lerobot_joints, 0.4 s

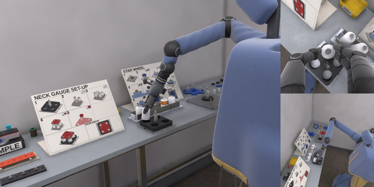R joints 106 21 -101 120 -64 -14 -127, 691 126 106, 36 30 -88, 71 -71 4, 31, tips 0 -27 176, 15 27 178, -15 28 178. Torso joints 616. Base. Camera -526 883 629, 82 -49 -29, -52 -85 -6
{"j1.pos": 105.7, "j2.pos": 20.6, "j3.pos": -100.8, "j4.pos": 119.7, "j5.pos": -63.6, "j6.pos": -14.0, "j7.pos": -127.5, "grip.pos": 21, "thumb_x.pos": 0.0, "thumb_y.pos": -26.6, "thumb_z.pos": 176.0, "index_x.pos": 15.2, "index_y.pos": 26.7, "index_z.pos": 177.9, "middle_x.pos": -15.2, "middle_y.pos": 27.8, "middle_z.pos": 177.8, "t1.pos": 615.5, "forward.pos": 0.0, "left.pos": 0.0, "turn_left.pos": 0.0}

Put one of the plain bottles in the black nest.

{"j1.pos": 105.1, "j2.pos": 20.6, "j3.pos": -101.2, "j4.pos": 119.7, "j5.pos": -63.3, "j6.pos": -14.8, "j7.pos": -127.9, "grip.pos": 11, "thumb_x.pos": 0.0, "thumb_y.pos": -12.8, "thumb_z.pos": 171.2, "index_x.pos": 15.2, "index_y.pos": 15.0, "index_z.pos": 174.8, "middle_x.pos": -15.2, "middle_y.pos": 16.1, "middle_z.pos": 174.4, "t1.pos": 615.6, "forward.pos": -0.2, "left.pos": 0.2, "turn_left.pos": 0.0}
